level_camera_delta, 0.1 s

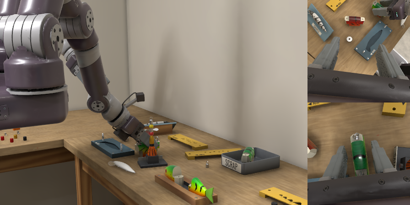R -26 409 1486, 62 71 33, 48 -1 -88, 48. L -196 246 1680, 61 71 -35, -50 1 -86, 71. Base. Camera 446, -1 18 98, 100 3 0

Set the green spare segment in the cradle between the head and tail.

R500502500500500500500 L500500500 B500500500
